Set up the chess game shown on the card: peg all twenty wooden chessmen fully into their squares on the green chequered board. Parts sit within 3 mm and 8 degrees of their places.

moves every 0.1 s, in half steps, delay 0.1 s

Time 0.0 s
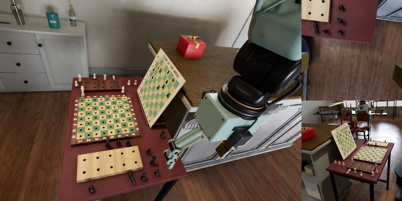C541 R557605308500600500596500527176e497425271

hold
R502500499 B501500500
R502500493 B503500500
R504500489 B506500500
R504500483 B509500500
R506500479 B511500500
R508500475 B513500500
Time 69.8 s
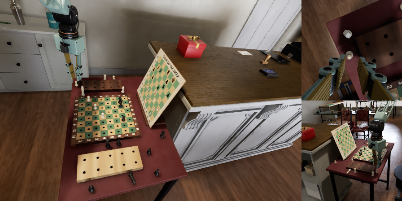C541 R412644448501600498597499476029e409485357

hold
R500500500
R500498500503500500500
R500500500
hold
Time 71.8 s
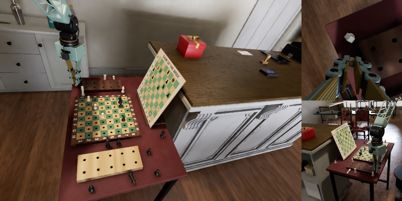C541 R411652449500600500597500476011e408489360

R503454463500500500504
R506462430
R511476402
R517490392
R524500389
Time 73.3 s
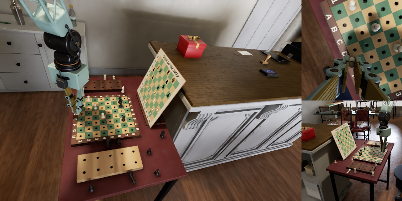C541 R439644380499600502597501476011e425456325

R577500430
R564502446
R546502464
R523502484
R507500496
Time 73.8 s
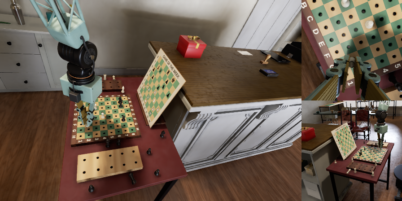C541 R455644365499600501597501476011e438453317

hold
hold
hold
hold
R500514500
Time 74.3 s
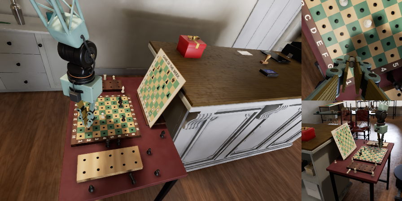C541 R455644365500600500597500476011e437453317

R500526500
R501530502
R501524502
R500522500
R500522500
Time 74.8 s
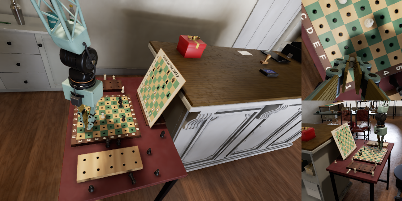C541 R455650365500600500597500476011e439457322

R500516500
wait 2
R500506500500500500510
R500504500500500500509
R500502500
R500498500
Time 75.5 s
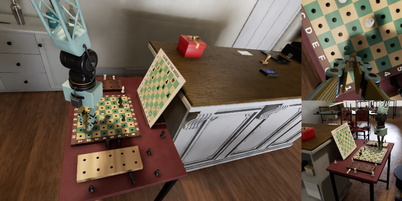C541 R455651365500600500597500476013e439457323

R500482500
R500466500
R499460493
R501466483
R504478455497500503500
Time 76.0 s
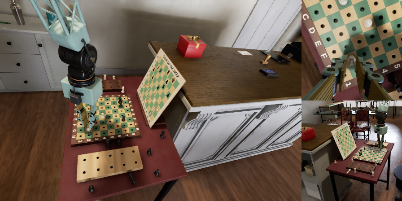C541 R455646364500600500597500476020e438454318

R506490427494500502509
R511498407493500501500
R516500401491500502500
R523500397491500502500
R526500397488500502500
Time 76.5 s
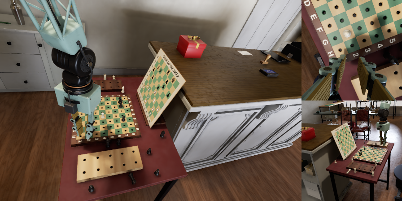C541 R458643343498600496597501477029e442448306

R530502399488500502500
R537502404487500500500
R543500402487500500500
R544500406487500500500
R548504410489500499500
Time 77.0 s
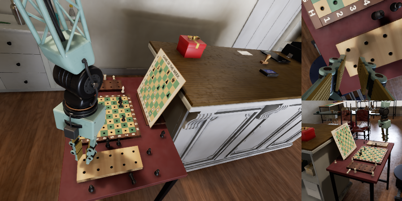C541 R466643320496599490597501477029e450446298

R545510420489500499500
R538514439
R528514461492500499500
R513508481
R505504496
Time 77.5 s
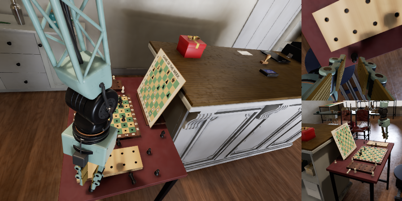C541 R476645301494599485597502476030e462448292

hold
hold
R500518500499500498492
R500534500
R501538502499500498500
